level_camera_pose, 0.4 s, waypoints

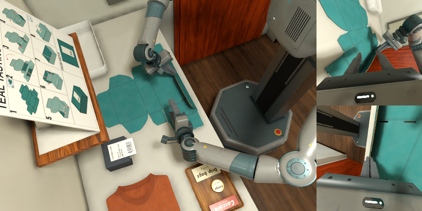R 5 1021 712, 48 86 20, -79 52 -32, 2. L -6 970 481, -25 41 87, -1 -90 43, 60. Base. Camera 1887, -6 89 45, 100 7 0
R501755428548586520421552468002 L498743370475541587499410543060 B500500500

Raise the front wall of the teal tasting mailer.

R513742433515599502408515463000 L503738363468526591468406515060
